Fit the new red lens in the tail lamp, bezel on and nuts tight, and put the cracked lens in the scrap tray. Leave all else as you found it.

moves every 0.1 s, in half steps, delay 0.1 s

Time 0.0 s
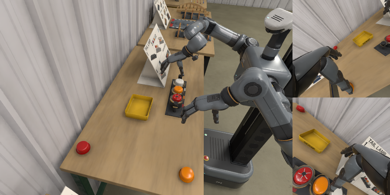C542 R541648465500600500403500524096t517487622i529606624m506607625r482607621e601608542 L554627362500600500597500476096t517513622i529394623m506393625r482393621e639639332

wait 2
Lr501511501
Lr504542495
Lr505563468
Lr504553450
Lr501526456
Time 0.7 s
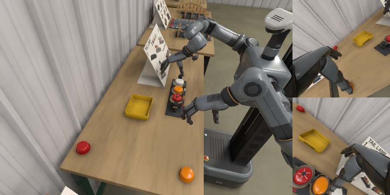C542 R541648465500600500403500524096t517487622i529606624m506607625r482607621e601608542 L554627362501600500597500476096t517513622i529394623m506393625r487448604e639639332

hold
Lr500501493
Lr500499495
hold
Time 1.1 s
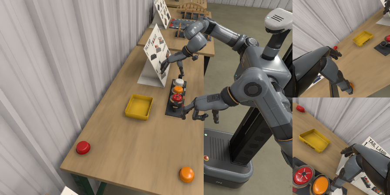C542 R541648465500600500403500524096t517487622i529606624m506607625r482607621e601608542 L554627362501600500597500476096t517513622i529394623m506393625r487461571e639639332

Rr501490501
Rr504458495
Rr505437468
Rr504447448
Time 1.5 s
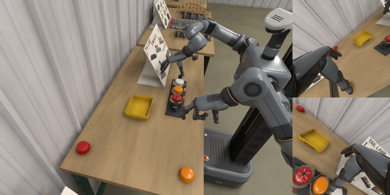C542 R541648465500600500403500524096t517487622i529606624m506607625r485579621e601608542 L554627362501600500597500476096t517513622i529394623m506393625r487460567e639639332

Rr501475453
hold
hold
Rr500500497
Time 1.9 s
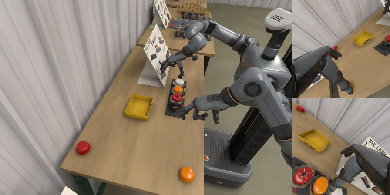C542 R541648465500600500403500524096t517487622i529606624m506607625r487540569e601608542 L554627362501600500597500476096t517513622i529394623m506393625r487460567e639639332

hold
hold
Re499496502 Le504498500
Re499490502 Le506494501
R500502500e499488502 L500502500e509492500
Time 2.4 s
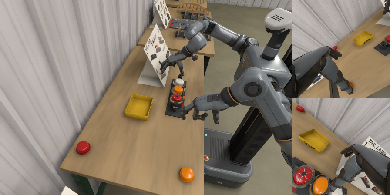C542 R541648465500600500403500524096t517487622i529606624m506607625r487540567e601607542 L553627362500600500597500476096t517513622i529394623m506393625r487460567e639638332

Re498488504 Le511492501
Re496486503 Le511490501
Re496484503 Le513488502
Re498484504 Le514488502
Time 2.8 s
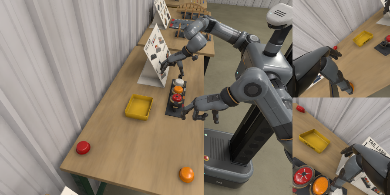C542 R541648465500600500403500524096t517487622i529606624m506607625r487540567e600604542 L553627362500600500597500476096t517513622i529394623m506393625r487460567e642636332

Re498480504 Le514484502
Re497478501 Le516484503
Re497478501 Le518480504
Re497478501 Le521478503
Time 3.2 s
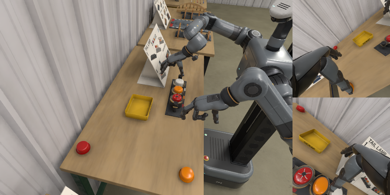C542 R541648465501600500403500524096t517487622i529606624m506607625r487540567e600599542 L554627362501600500597500476096t517513622i529394623m506393625r487460567e645632333

Re497478501 Le518480504
Re497478501 Le517480506
Re497476501 Le520476505
Re497476501 L500502500e520476505
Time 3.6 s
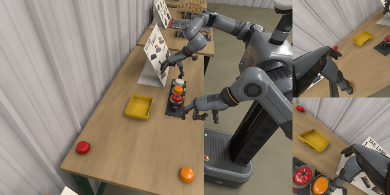C542 R541648465500600500403500524096t517487622i529606623m506607625r487540566e599594543 L554627362501600500597500476096t517513622i529394623m506393625r487460567e649627334

Re498478499 Le517476506
Re498478499 Le517474506
Re498478499 Le517474506
Re498478499 Le515474505
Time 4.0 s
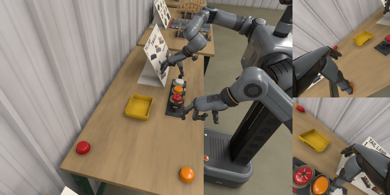C542 R541648465500600500403500524096t517487622i529606623m506607625r487540566e598589542 L554627362501600500597500476096t517513622i529394623m506393625r487460567e653621335

Re498480499 Le515474505
Re498480499 Le514474507
Re497478496 L500498500e514470507
Re497476496 Le515468505
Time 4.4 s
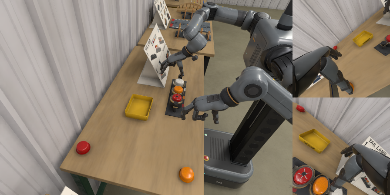C542 R542648465501600500403500524096t517487622i529606623m506607625r487540566e598584542 L554627362501600501597500476096t517513622i529394623m506393625r487460567e656615336

Re499482497 Le514474504
Re498486499 Le509480504
R500498500e498488499 Le507484503
Re498494499
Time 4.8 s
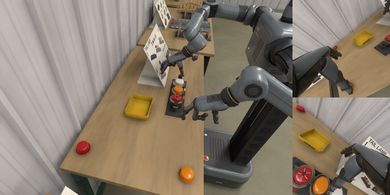C542 R542648465500600500403500524096t517487622i529606623m506607625r487540566e598580541 L554627362501600501597500476096t517513622i529394623m506393625r487460567e659610337

R500498500
Re500494500 Le502494501
hold
hold
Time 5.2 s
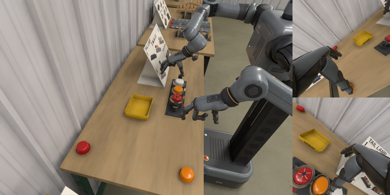C542 R542648465500600500403500524096t517487622i529606623m506607625r487540566e598580541 L554627362500600501597500476096t517513622i529394623m506393625r487460567e659609337

hold
hold
R506502510500506500500t500505502i499495501m500494500 L499504511498502499500t500495502i499505501m500506500
R513506519500514500500t500511502i499489501m500489500 L498512528498504499500t500489502i499511501m500511500
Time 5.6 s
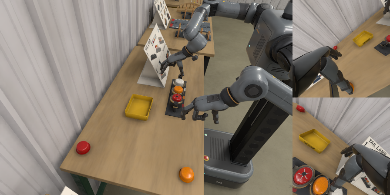C542 R542648466500600500403500526096t517488622i529605624m506606625r487540566e598580542 L554627363501600500597499475096t517512622i529395624m506394625r487460567e659609337

R519510529500522500500t500511502i499489501m500488500 L493522552500512500500t500489502i499511501m500512500
R525514536500530500500t500510500i499488500m500488500 L490532573500518500500t500490500i499512500m500512500
R527516541500538500500t500510500i499488500m500488500 L489540583500524500500t500490500i499512500m500512500
R527516541500542500500t500509500i499489500m500488500 L489544588501530503500t500491500i499511500m500512500
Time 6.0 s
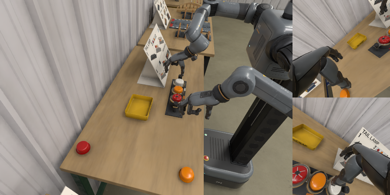C542 R547651474500600500411500546071t517502624i527589625m506590625r487540566e599581544 L552634377501600500593499463071t517498624i527411625m506410625r487460567e655608336

R527516537500544500500t500512500i499489500m500488500 L489546592501532503500t500488500i499511500m500512500
R526516534501544498500t500511500i499489500m500488500 L489546592500534500500t500489500i499511500m500512500
R524516533501544498500t500510500i499490500m500489500 L490546591500536500500t500490500i499510500m500511500
R523516535500544500500t500509500i500495500m500495500 L489546590502536501500t500491500i500505500m500505500
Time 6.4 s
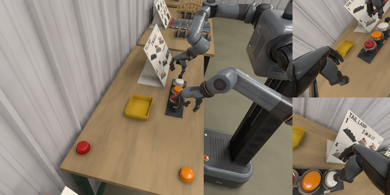C542 R553655482500600500432500573044t517515624i526575625m506575625r487540566e599584545 L550645398501600499580499440044t517485624i526425625m506425625r487460567e643606335

R523518535500544500500t500502499i500497499 L489546590502536501500t500498500i500503500
R525520536501544498500t501516497i499490498m500491498r500501498e499502497 L489548590502534501500t501484497i499510498m500509498r500500498
R526524534501542498500t500502500i500499500m500499500r500501500e495484491 L489550588502530501500t500498500i500501500m500501500r500500499
R522526533500538500500t500509499i500496500m500495499e496480494 L490552582502528501500t500490498i500504499m500505499
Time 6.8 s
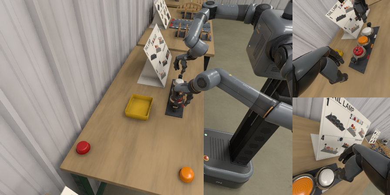C542 R558659490500600500460500592026t518526622i525568624m506569624r487541565e599584545 L548656417501600499563498422026t518474623i525432624m506431624r487460566e627607337

R519528529500532500500t499496501i500504501m500504501r500500501e498490495 L492550569502522501500t499504501i500496501m500496501r500500501
R517528526501526498500e500502500 L494544550502514501500i500497500
R509524513501516498500 L497532530501508503500
R505520504500508500500i500502500m500501500 L499524511m500499500
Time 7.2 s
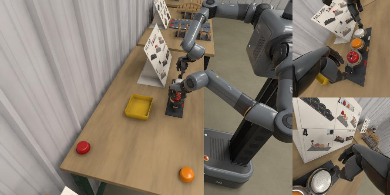C542 R562665495500600500479500598032t517523623i526571625m506572625r487541566e599584544 L546666428501600499553499415033t517477624i526428624m506428625r487460567e619615343

L500512500
hold
R500500500
hold
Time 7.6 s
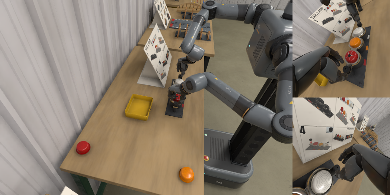C542 R562667495500600500480500598034t517522623i526572625m506572624r487541566e599585544 L546667428500600499552499415033t516478624i526428624m506428624r487460567e619615343

R500502500 L501500503
R501508498 L504506502
R500514496 L506514501
R500520496 L504520502501500498500
R501522498t500503500i500498500m500497500 L502522501t500496500i500502500m500503500
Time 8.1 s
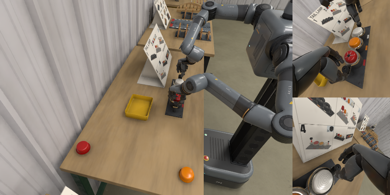C542 R562669494500600500480500598034t517522623i526572625m506572624r487541566e599587543 L547669429500600499552499415033t516478624i526428624m506428624r487460567e620617343

R500518500t500509500i499492500m500492500 L500518500t500491500i499507500m500508500
R499512502t500512500i499488500m500488500 L500512500t500488500i499511500m500512500
R502506501500496500500t500505500i499494500m500495500 L500506500502496501500t500495500i499511500m500510500
R503502499500494500500t501506498i500499499m500498498r500500499 Lt501500500i500499500m500501500
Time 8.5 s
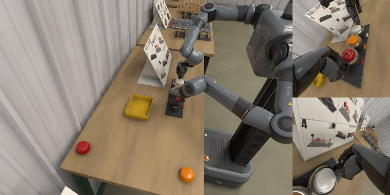C542 R562673494500600500480500598019t516529624i525564625m506565625r487541566e599588542 L547673429501600500553500415019t516471624i525435625m506436625r487460567e621618344

R501502498500498500500t502519493i500494497m500493496r500500497 Lt502486495i500504498m500504497r500500499
R500502500501504498500t503530487i499487495m500486493 L501502498498502499500t504472489i499510496m500510494r500500497
R500500500501502498500t503527488r500500497 Lt505464484i499516494m500516492
R501500503500492500500t502521493i499489497m500488496r500500497 L500500500500492500500t504467485i499517494r500500497
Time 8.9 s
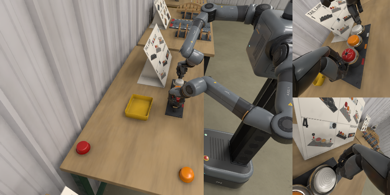C542 R562673494500600500479500598017t517532623i525565624m506566624r487541564e598588542 L547673429501600500553500415017t517469623i525435624m506436624r487460566e621618344

R501500503497466501500m500487496 L499500502500466500500m500517493r500500497
R502500501500438500500r500500497 L499500502499438502500r500500497e541558526
R502500501500412500500t502525490i499488496m500487494 L500502500499412502500r500500497
R502500501500394500500t502529488i499487495m500485493r500501497 L500502500500394500500
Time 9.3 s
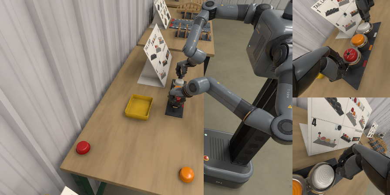C542 R562673494500600500455500589017t518531623i525564624m506565624r487541561e600584545 L547673429500600500572500431016t516468623i525435624m506436624r487460562e626624346

R502500501500386500500t503532486i499485495m500484493 L500502500498384499500r500500497
R499500502500384500500r500501498 L498502499498382499500
R499500502498384499500r500501498 L498502499497382501500
R499500502500388500500t502524490i499489496m500488495r500501499 L498502499497386501500t503475490i499513496m500513494r500499499
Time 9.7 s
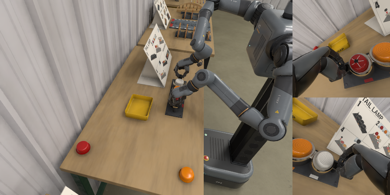C542 R562673494501600500401500515016t517531623i525563624m506565624r487542558e610570560 L547673429500600501598499519016t516468623i525435624m506437624r487460558e630648372

R499500502500400500500t500509498i500496499m500496499r500500501 L498504499498400499500t501491498i500505499m500504499r500500501e467536606
R499500502498426499500t500499500i500500499m500499500 L501502498499426497500t500501500i500499500m500499500
R497500501497488501500t500499500i500501500m500501500r500499501 L501502498499488497500i500499500m500499500
R498498499499550502500t500499500i500501500m500502500e504538515 L501502498498550499500t500501500i500498500m500498500
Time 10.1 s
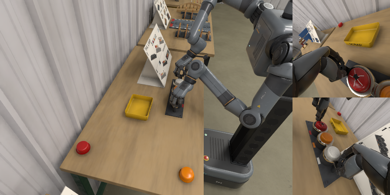C542 R563673494501600500411501455019t518529623i525564624m506565624r487542558e614564563 L546672430500600501568499574019t517470623i525434624m506435625r487460559e626653387

R498498499500586500500t500499500i500502501m500503500 L502500496500588500500t500501500i500498500m500497500
R496500498500600500500t500494500i501505500m500506500r500500501 L502500496500602500500t499506500i501494500m500494500r500500501e527454387
R496500498502592501500t500490500i501510500m500507500r500499504 L499500497500592500500t499511500i501490500m500492500r500500504
R496502498502572501500t499492500i501510500r500499505 L500502500502574501500t500509500r500500505
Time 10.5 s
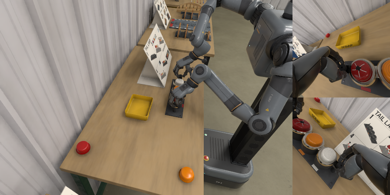C542 R563673494501600499401501516027t518525623i525568624m506570624r487542559e609574560 L547673429500600499598500520027t516474623i526430624m506431624r487460560e630645366

R498502499500544500500i500504500r500499506 L501500503502546501500t500505500i500497500r500500505
R500500500500520500500r500500505 L503496504502522501500t501501500i500502500r500500504
Rr500500503
hold
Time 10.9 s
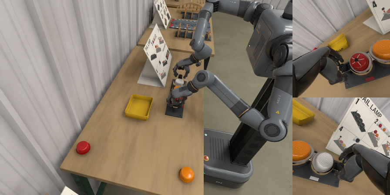C542 R562673494500600500410501543038t517519623i526574624m506574624r487540565e606577556 L547673429500600500600500491039t517481623i526425625m506426625r487460566e632641361

R500500500r500500501
hold
R498500504 L496500503
R485500522 L479498517
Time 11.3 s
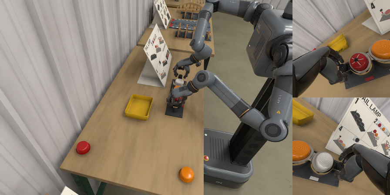C542 R562673494500600500410501543039t517519623i526574624m506574624r487541567e607577556 L547673429500600500600500491038t517481623i526426624m506426625r487460566e631641361

R473502538 L464496529
R472504535 L461496526
R472502527t500505500 L466498515t500496500
R470502512501500503500t501510500 L469500501t500492500
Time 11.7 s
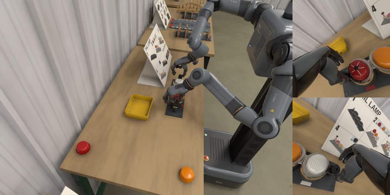C542 R558673500501600500410501543046t515511624i526574624m506574624r487541567e609576559 L541672434500600500600500491044t518487624i526426624m506426625r487460566e624643366

R468500498t503511500 L469504485t499491499
R471498482t505511499 L477504474t498492499
R481498471 L490504464t496495499
R494496466t506503500 L507504466
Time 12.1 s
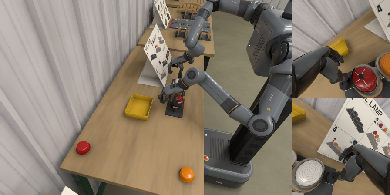C542 R552673500500600500410500543035t515523623i526574624m506574624r487541567e607577557 L535672432500600500600500491033t519476623i526426624m506426625r487460566e623642365

R508494469 L517502473t496503500e518490475
R519496478t502497501 L526502483t496506501
R526498488t500496501 L530502497t498509501
R528500502t499495501 L531504510t499512502
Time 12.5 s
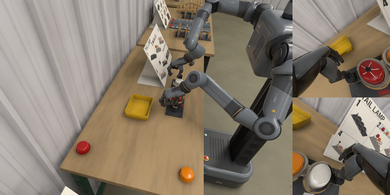C542 R554672494500600500410500543033t520525623i526574624m506574624r487541567e605577555 L538672426500600500600500491028t514471622i526426624m506426625r487460566e627640361

R529502514t497494501 L525502521t502513502
R523506526t495494500 L518498533t505512502
R512506536t493494500 L506496538t508508501
R498506541t492497500 L490496535500502500500t509501501
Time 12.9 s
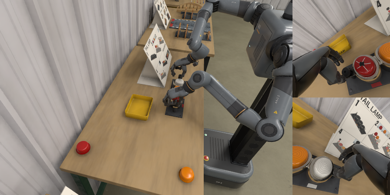C542 R559672495499600500410500543041t523517624i526574624m506574624r487541567e607577558 L542672430500600500600500491045t511487624i526426624m506426625r487460566e627642363

R485506537t492503499 L478498527t507496500
R472504522t495508499 L471500510t505493500
R467500504t498509499 L471502491500498500500t501493499
R473498487t501507500 L480504477t498495500
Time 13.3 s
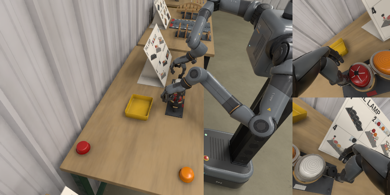C542 R555673502500600500410500543042t512516623i526574624m506574624r487541567e609576559 L538672435500600500599500489042t520485624i526426624m506426625r487460566e621642366

R480498477t503504500 L490504469
R491496472 L503504466t495499500
R500496467t506499501 L511504468t493502500
R513496468t505496501 L522506473t492506500
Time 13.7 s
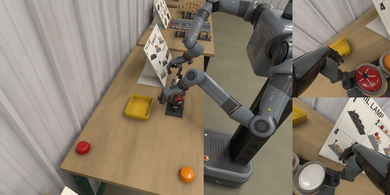C542 R551673498500600500410500543032t513525622i526574624m506574624r487541567e606577556 L535672430500600500600500491031t521473623i526426624m506426625r487460566e624641363

R525498474t505494501 L532506484t493510500
R533500491t502493501 L535504501t496513501
R533502509t500494501 L529500518t500513501
R522504524t499495501 L518498528t502508501
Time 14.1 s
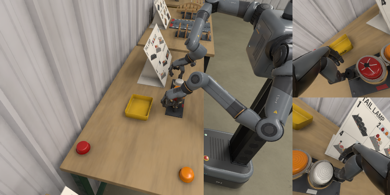C542 R556672494500600500410499543037t520521624i526574624m506574624r487541567e606577555 L541673426500600500600500491038t512480623i526426624m506426625r487460566e628641361

R513506533t497496500 L508498535t504505501
R503506537t495499500 L495496533t506501501
R491504533t494504499 L484496530t507496501
R478502527t494508499 L475498519t506492500
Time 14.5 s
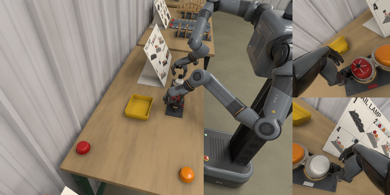C542 R559673499500600500410500543048t519510624i526574624m506574624r487541567e609576559 L542672432500600500600500490048t514491624i526426624m506426625r487460566e625643365

R468502516t496511499 L470500503t504490500
R467500500t499512499e490496489 L474504485t502490499e488490492
R473498483t502511499 L482506474t500492499
R481496471t504509500 L494504466t498494499
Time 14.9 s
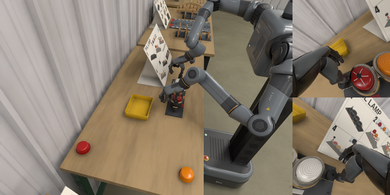C542 R554673502500600500410500543039t511518623i526574624m506574624r487541567e608576558 L536672434500600500600500490039t522481624i526426624m506426625r487460566e621641365

R490496464t506505500 L507504466t495498500
R506496465t506500501 L518502471t494502500
R516496475t505496501 L525504479t493507501
R526498488t503495501 L531504495t495511501
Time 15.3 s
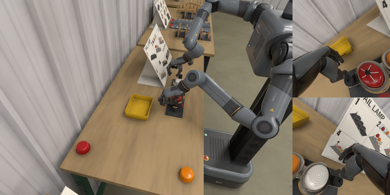C542 R552673495500600500410500543030t517527623i526574624m506574624r487541567e605577554 L537672427500600500600500491027t518469622i526426624m506426625r487460566e626640361

R530500501t501494501 L532504511t497514502
R527504517t498494501 L526502525t500514502
R520506527t496493500 L517498535t503512502
R511506534t493493500 L504496537t506507501
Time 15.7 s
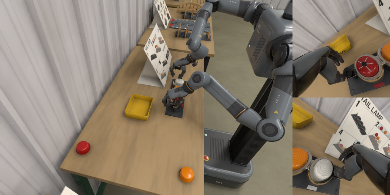C542 R557672494499600500410499543035t524523624i526574624m506574624r487541567e606576556 L542673428500600500600500491041t510483623i526426624m506426625r487460566e628641362

R501506540t492495500 L492496536t507501501
R485504537t492502500 L480498528t507496500
R473504525t493508499 L472500513t506492500
R466502506t496510499 L472504493t503491500
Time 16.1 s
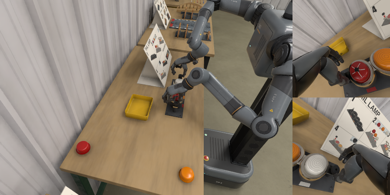C542 R558673501500600500410500543047t515510624i526574624m506574624r487541567e609575559 L540672435500600500600500490047t517489624i526426624m506426625r487460566e622643366

R468498489t499511499 L478506476t501492499
R478496476t502508500 L489504468t499494499
R490496469t504505500 L501504465t496495499
R500496467t506501501 L513504468t494500500
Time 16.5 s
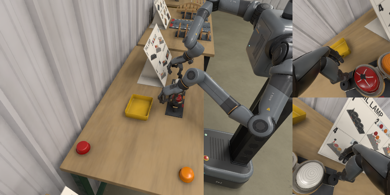C542 R552673500500600500410500543034t511524622i526574624m506574624r487541567e606576556 L535672431500600500600500490033t523476623i526426624m506426625r487460566e623641364

R511496468t506497501 L522504473t493505501
R523498475t505494502 L529506485t493509501
R532500489t503492501 L536504499t495513502
R539502505t501492501 L541502517t498515502
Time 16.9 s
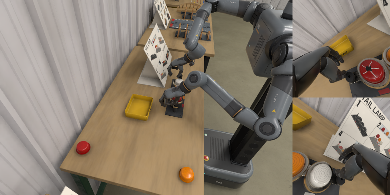C542 R554672493500600500410500543033t519525623i526574624m506574624r487541567e605577554 L539673426500600500600500491029t515472622i526426624m506426625r487460566e628641361

R539504516t499493500 L538500527t501513502
R524504514 L525500523t503509501
R510502507t497498500 L508500511t503501500
Rt498501500 L502502501t502496500e498496495
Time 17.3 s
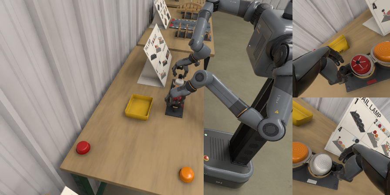C542 R561673496499600500410499543040t519517624i526574624m506574624r487541567e607576556 L545672430500600500600500491044t515486624i526426624m506426625r487460566e630642362

Rt499502500 Lt502494499
R497498496 L502500496t501496500
R499498497
hold
